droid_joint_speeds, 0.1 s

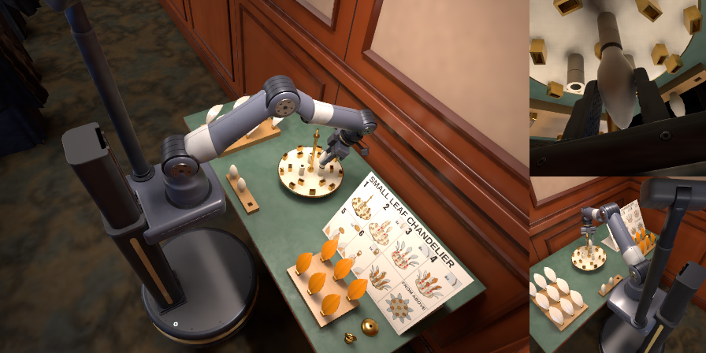R joints 15 65 47 10 94 19, 571 -99 131, -38 28 -88, -59 -81 0, 33. Torso joints 559. Base. Camera -55 -752 1096, 31 55 -78, 88 -48 1

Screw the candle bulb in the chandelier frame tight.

[0.26, -0.31, 0.64, 0.64, -0.75, 1.28, 0.82, 0.000, 0.000, 0.000, 0.00]
